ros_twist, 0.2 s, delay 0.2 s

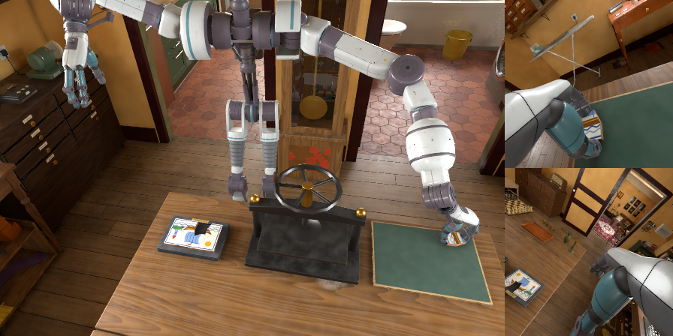R 560 -408 580, 0 0 -100, 100 0 0, 119, tips 21 -14 152, 30 130 154, 6 130 155. L 626 820 32, 0 1 -100, 26 -97 -2, 58, tips 22 -17 153, 30 -96 155, 6 -96 155. Base. Camera 1468 242 1098, -73 -13 -67, -12 99 -6

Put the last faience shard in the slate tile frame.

right_twist: {linear: {x: 0.000, y: 0.000, z: 0.000}, angular: {x: 0.00, y: 0.00, z: 0.00}}
right_gripper: {position: 0.119}
right_thumb: {thumb_x: 0.000, thumb_y: 0.000, thumb_z: 0.000}
right_index: {index_x: 0.000, index_y: 0.000, index_z: 0.000}
right_middle: {middle_x: 0.000, middle_y: 0.000, middle_z: 0.000}
left_twist: {linear: {x: -0.008, y: -0.020, z: 0.046}, angular: {x: 0.00, y: 0.00, z: -0.05}}
left_gripper: {position: 0.042}
left_thumb: {thumb_x: 0.000, thumb_y: -0.018, thumb_z: 0.000}
left_index: {index_x: -0.002, index_y: 0.009, index_z: 0.000}
left_middle: {middle_x: 0.000, middle_y: 0.000, middle_z: 0.000}
cmd_vel: {linear: {x: 0.000, y: 0.000}, angular: {z: 0.00}}
